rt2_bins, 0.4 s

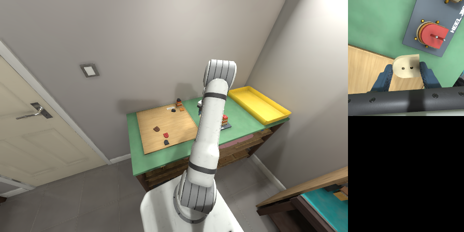R 498 -371 923, 1 0 -100, -94 -33 0, 52. Base. Head -25 45. Camera -3 116 1578, 64 -30 -71, -42 -91 0

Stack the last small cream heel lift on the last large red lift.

0 102 79 136 129 127 55 153 128 128 128 128 128
